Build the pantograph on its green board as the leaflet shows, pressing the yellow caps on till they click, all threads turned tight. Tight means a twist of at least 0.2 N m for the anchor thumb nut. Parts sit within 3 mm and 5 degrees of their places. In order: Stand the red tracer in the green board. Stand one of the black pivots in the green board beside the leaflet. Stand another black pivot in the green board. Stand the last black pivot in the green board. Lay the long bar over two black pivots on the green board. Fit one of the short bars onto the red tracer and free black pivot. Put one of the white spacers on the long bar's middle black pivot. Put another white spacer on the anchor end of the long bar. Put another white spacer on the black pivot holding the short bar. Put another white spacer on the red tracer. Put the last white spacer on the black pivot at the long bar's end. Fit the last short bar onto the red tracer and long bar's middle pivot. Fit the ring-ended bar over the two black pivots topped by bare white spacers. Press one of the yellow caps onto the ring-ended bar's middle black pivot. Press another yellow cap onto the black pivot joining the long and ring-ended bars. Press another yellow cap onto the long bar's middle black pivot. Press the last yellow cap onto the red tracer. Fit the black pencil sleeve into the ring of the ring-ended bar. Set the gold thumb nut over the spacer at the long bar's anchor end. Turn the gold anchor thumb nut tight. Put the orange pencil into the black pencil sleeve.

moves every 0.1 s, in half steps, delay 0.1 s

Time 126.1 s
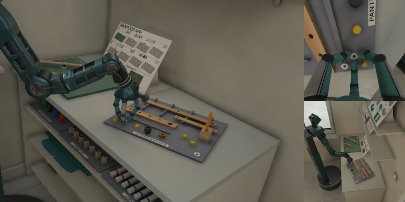C525 R489646512500600500409500460021t500481653i516509652m484509653e412611498

Rt500505500i496498500
Rt500505500i496497500m505497500
Rt500500499i495497500m501500500
Rt500503498i497498498m504498497
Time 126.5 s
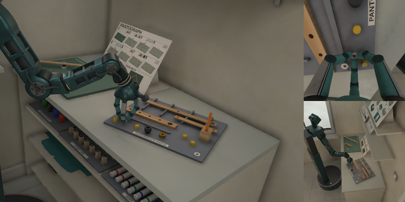C525 R489645512500600500409500460012t500486653i513507653m487507653e412611498

Rt500505498i494497497m507496496
Ri497498498
Rt500504499m504497498
Rm505497498
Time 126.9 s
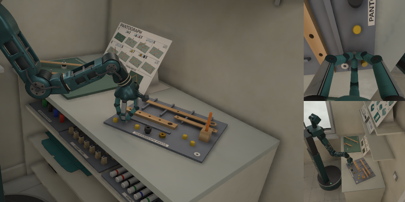C525 R489645512500600500409500460007t500488652i510506652m490506652e412611498

Ri496498498
R499500502t500504498m506497497
R495482506500498500500
R489460514500496500500
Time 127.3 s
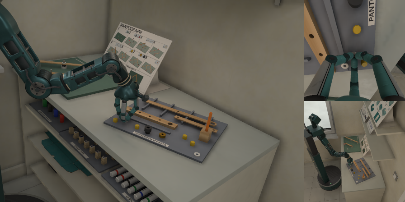C525 R489645513500600500409500459007t500488652i510506652m490506652e412611498

R475446536500488500500
R461444558500480500500
R450450573500474500500
R447458580500472500500
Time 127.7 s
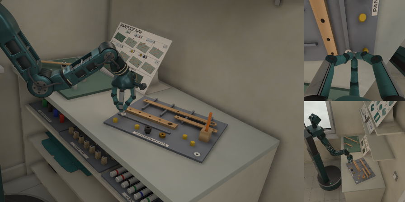C525 R484635520501600500412500452007t500488652i510506652m490506652e412611500

R446466582500472503500
R445470584500472503500
R442474584502472501500
R441480586502472501500
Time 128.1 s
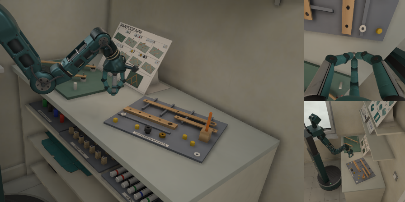C525 R472627538500600500425500434007t500488652i510506652m490506652e411611508

R441484586500472500500
R442484587500472500500
R444488585502472501500
R444490585502472501500
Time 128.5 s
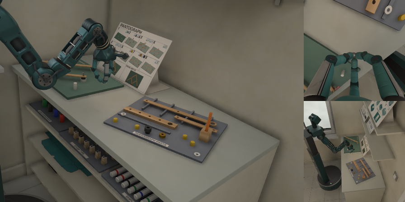C525 R459623557501600499440500420007t500488652i510506652m490506652e408610516

R442492587502470501500
R441494588502470501500
R441500586500472500500
R441502586500472500500
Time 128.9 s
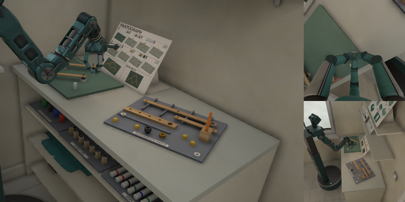C525 R447621576500600500459500409007t500488652i510506652m490506652e405608525

R442508587502472501500
R445514584502472501500
R453522570502476501500
R463528552502482501500
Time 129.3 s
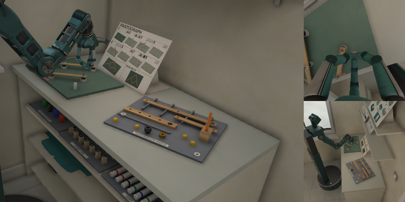C525 R434623594500600500480500402007t500488652i510506652m490506652e401605534

R479528532502490501500
R491522516
R498516503501498498500
R500510500
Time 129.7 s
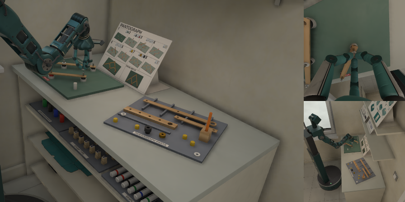C525 R429629603500600500489500401007t500488652i510506652m490506652e398605536

hold
hold
hold
R501504498
R501508498
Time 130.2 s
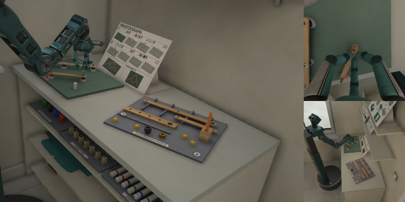C525 R429630602501600500489500401007t500488652i510506652m490506652e398605535

R501510498
R500512500
R500512500
R500510500
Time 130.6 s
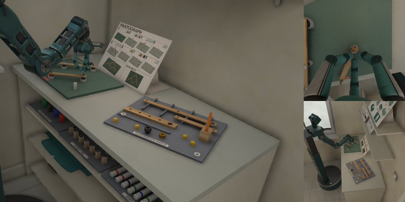C525 R429632602500600500489500401007t500488652i510506652m490506652e397606535

R500510500
R500512500
R500512500
R500512500
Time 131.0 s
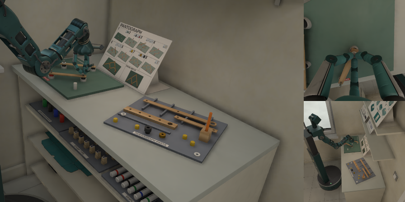C525 R429635602501600500489500401007t500488652i510506652m490506652e397607534

R500512500
R500510500
R500506500
hold
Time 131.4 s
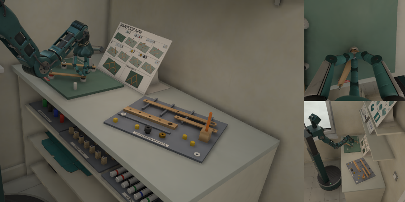C525 R429637602501600500489500401007t500489652i510506652m490506652e396607533

hold
hold
Rt500503499m505497498
Rt500498500i501500499m500500499
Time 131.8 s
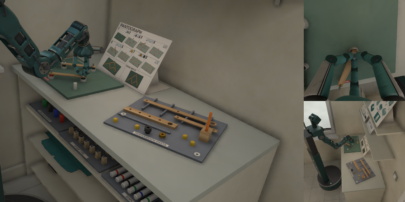C525 R429637602501600500489500401007t500489652i510506652m490506652e396607533

Rt500493501i506503500m494503500
Rt500490500i508505500m492505500
Rt500492501i507504501
Rt500496500
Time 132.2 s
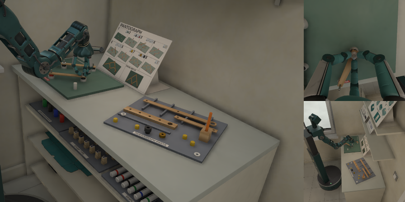C525 R429637602501600500489500401020t500481652i516509652m485509652e396607533

hold
hold
R500490500
R501472498
R510456487499502502500
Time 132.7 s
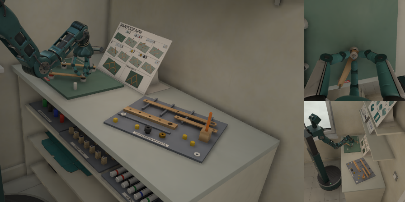C525 R429636602501600500489500401026t500478652i518510652m482510652e396607533

R525444466499504502500
R541442446500508500500
R553452430500510500500
R560462417500512500500
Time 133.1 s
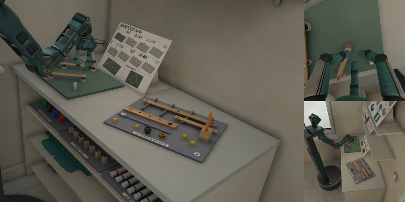C525 R434625596500600500486500401026t500478652i518510652m482510652e401606533

R563472412500512500500
R563482412499512502500
R563488412499512502500
R566494412497512500500
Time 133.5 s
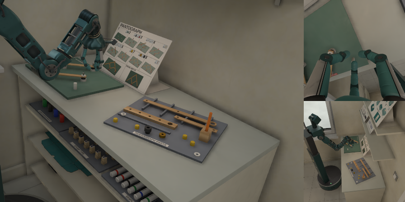C525 R447619577500600501477501403026t500478652i518510652m482510652e408606526

R566498412498514499500
R564502411500514500500
R564504411500514500500
R566508412498512499500
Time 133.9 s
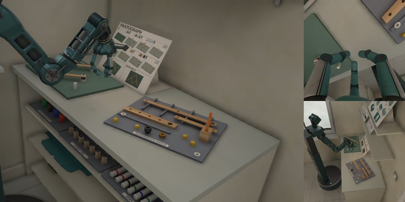C525 R461618558500600501467501406026t500478652i518510652m482510652e415606517

R566514412497512500500
R565522414500512500500
R562530417500512500500
R555538424498512499500
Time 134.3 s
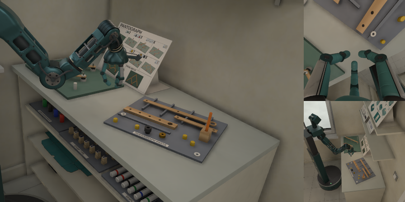C525 R476621538499600501459500409026t500478652i518510652m482510652e420605507

R546544435498510499500
R533542452498506499500
R519534474
R508524489
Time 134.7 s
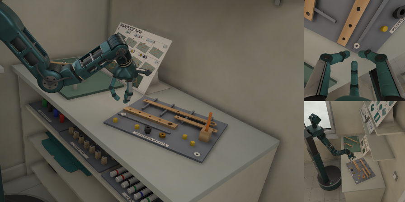C525 R486630524499600500452500412026t500478652i518510652m482510652e422605500

R502514497
R500508500
hold
hold
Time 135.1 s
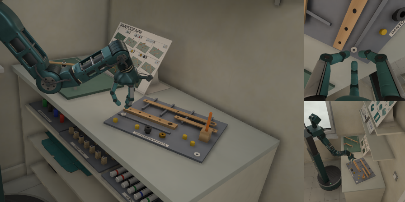C525 R487634522500600500452500412026t500478652i518510652m482510652e421606499

hold
R500516500500502500500
R500532500
R499534502
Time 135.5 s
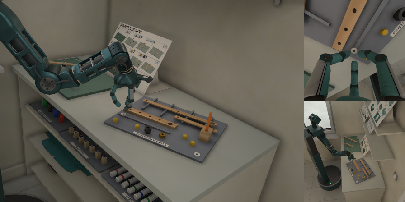C525 R487637522499600500451500413026t500478652i518510652m482510652e420607499

R499530502
R500526500
R500522500
R500512500
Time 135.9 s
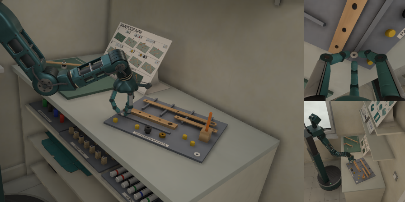C525 R487643523499600500451500413026t500478652i518510652m482510652e418608499

R500504500
hold
Rt500502500i498499500m502499500
Rt500505500i496498500m504498500
hold
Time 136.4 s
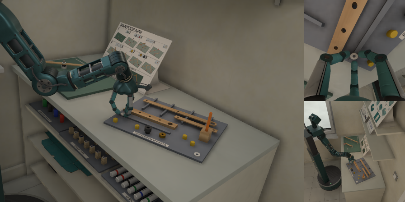C525 R487644523500600500451500413025t500479652i518510652m482510652e417608499

Rt500505500i496497500m504498500
Rt500505500i495497500m504498500
Rt500505500i495497500m504498500
Rt500499500i494497499m501500500
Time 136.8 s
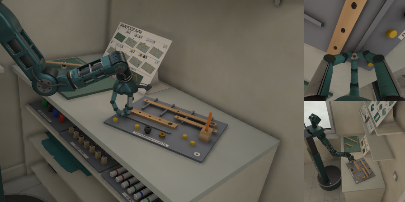C525 R487644522500600500451500413015t500485652i514508653m486508653e417608499

Rt500502499i496497497m503498498
Rt500504498i493496496m506497497
Rt500505498
hold
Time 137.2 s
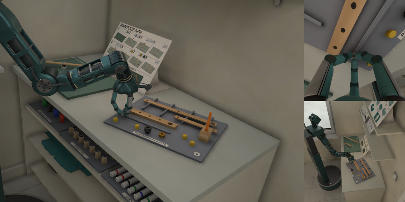C525 R487644523500600500451500413008t500487652i510506651m489506652e417608499

hold
R494480505500498500500
R485458514500492500500
R466444535500484500500
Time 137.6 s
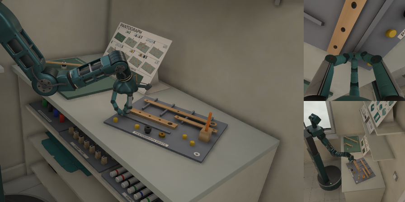C525 R487642523500600500452500412007t500488652i510506652m489506652e417608499

R446444552500476500500
R432456564500468500500
R424470571502466501500
R422482574500466503500
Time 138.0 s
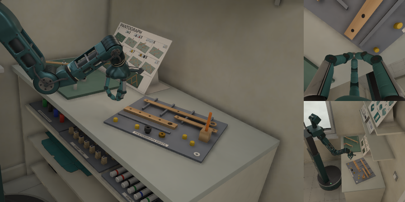C525 R476631533501600500468500405007t500488652i510506652m489506652e416609503

R424492575499466502500
R424500575500466500500
R421504576502468501500
R421506576502468501500
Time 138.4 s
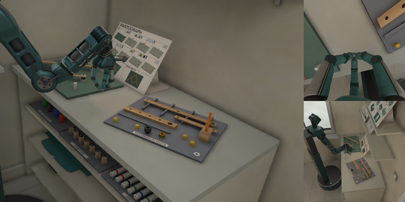C525 R459629549501600500493500400007t500488652i510506652m489506652e410611510

R422506574502468501500
R420506573500468503500
R419504572499468502500
R417502570500466500500
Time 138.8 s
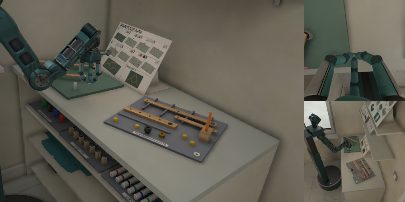C525 R442630566500600500517500402007t500488652i510506652m489506652e403612516

R417498568502466501500
R415494564502466501500
R413492560502464501500
R412490557502464501500
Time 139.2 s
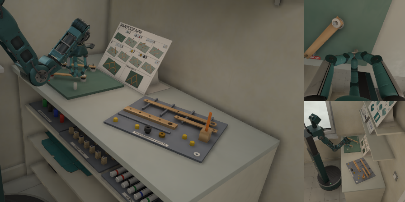C525 R424630581500600500542500409007t500488652i510506652m489506652e398611524

R411488556502464501500
R412490551502464501500
R414492548500464500500
R424496541500468500500
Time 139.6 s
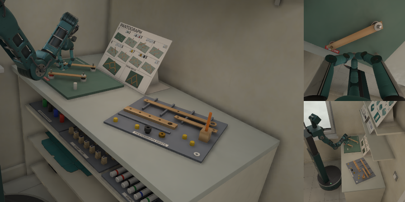C525 R404628593500600500565500424007t500488652i510505652m489506652e392609532

R438504533500474503500
R458512523500482503500
R476514512502490501500
R491512506
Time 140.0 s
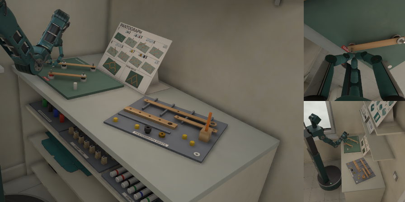C525 R390628600500600499579500439007t500488652i510505652m489506652e387607537

R497508500500498500500
R500506500
hold
hold
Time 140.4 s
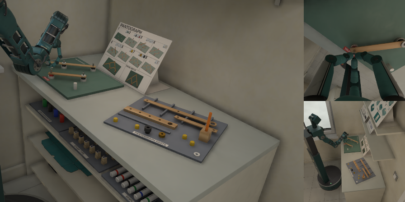C525 R389630601500600500581500441007t500488652i510505652m489506652e387607537

hold
R500502500
R502506501
R504510501
R503510500
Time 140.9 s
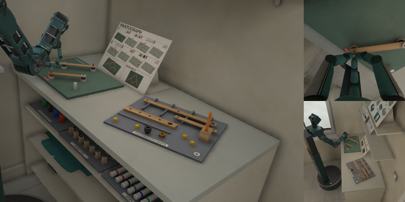C525 R389631601500600500581500441007t500488652i510505652m489506652e387608537

R500510500
R500512500
R500512500
R500510500
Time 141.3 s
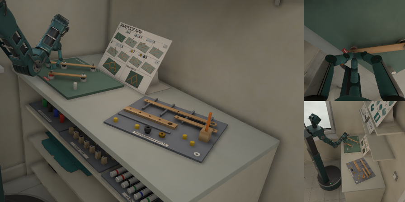C525 R389634601500600500581500441007t500488652i510505652m489506652e386608536

R500510500
R500512500
R500512500
R500510500
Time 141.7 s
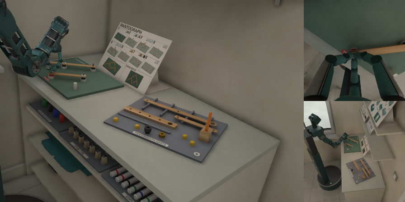C525 R389636601500600500581500441007t500488652i509505652m489506652e386609535

R500506500
hold
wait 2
Rt500501500i499499499m502499499
Rt500496500i504502500m497502500
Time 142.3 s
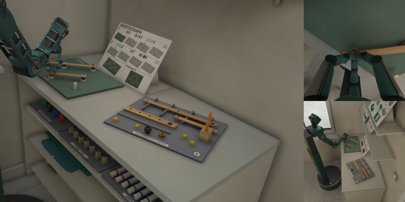C525 R389637601500600500581500441007t500488652i509505652m489506652e386609535

Rt500492501i508505501m493504501
Rt500491501i509505501m493504501
hold
hold
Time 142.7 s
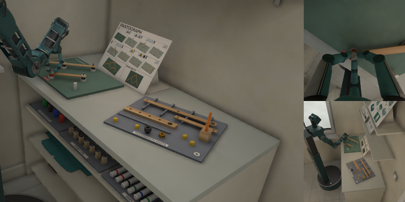C525 R389637601500600500581500441021t500481652i516509652m484509652e386609534

hold
hold
R500486500
R502468501500502500500
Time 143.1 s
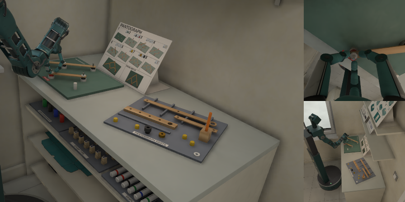C525 R389636601500600500581500441026t500478653i519511652m482510653e386609535

R506446505502508501500
R516430509502516501500
R528424513502524501500
R537426518502530501500
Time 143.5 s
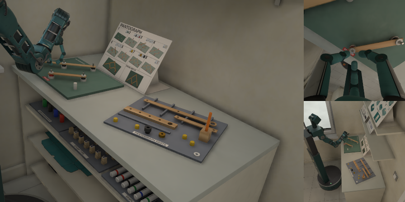C525 R392624603499600501575501434026t500478653i519511652m482510653e388606539

R544434518502534501500
R549444514500534500500
R553454512500534500500
R557462510500534500500
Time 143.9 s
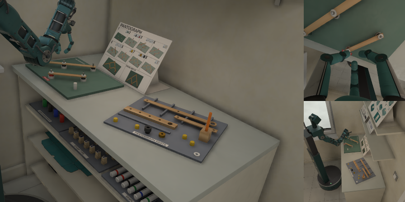C525 R402611606499600502556502418026t500478653i519511652m482510653e394600545

R560476507498534499500
R562490504498534499500
R558510503498532499500
R552528501498530499500
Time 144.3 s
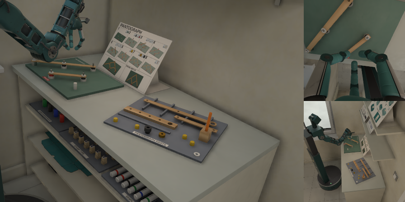C525 R416607607499600501531501405026t500478653i519511652m482510653e401595547

R537538500498522499500
R520538500498510499500
R507526500
hold
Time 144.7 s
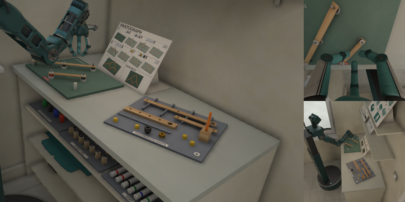C525 R422615608500600500521500402026t500478653i519511652m482510653e401597545

hold
hold
B500500499
B500500493
B500500484
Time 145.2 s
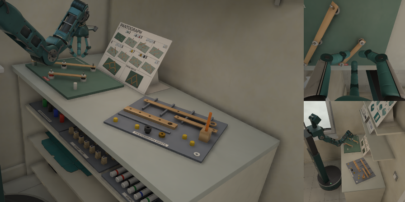C525 R422615607500600500521500402026t500478653i519511652m482510653e401598545

B500500475
R501500498500502500500 B500500466
B500500458
R503500500 B500500450
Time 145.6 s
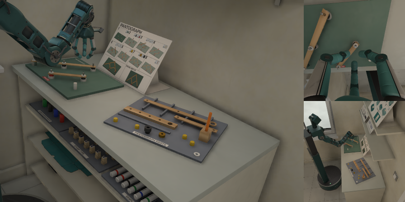C525 R431615603500600500514500401026t500478653i519511652m482510653e406598542

B500500443
B500500437
R501500498 B500500432
B500500428
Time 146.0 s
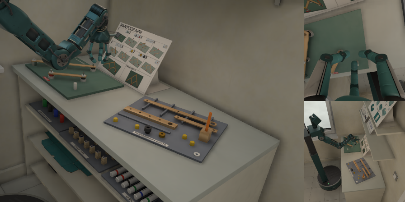C525 R452615591500600500496500400026t500478653i519511652m482510653e417598535

B500500424
B500500421
B500500419
B500500418
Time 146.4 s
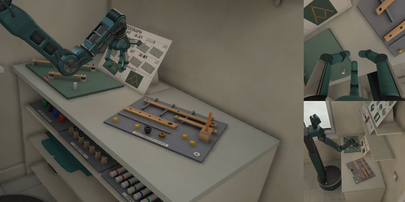C525 R477615569500600500474500404026t500478653i519511652m482510653e430598522

B500500418
B500500420
B500500423
B500500426
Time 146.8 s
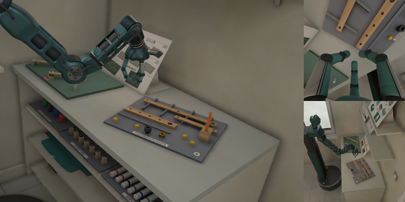C525 R497615539500600500451500413026t500478653i519511652m482510653e440598505

B500500431
B500500436
B500500443
B500500450
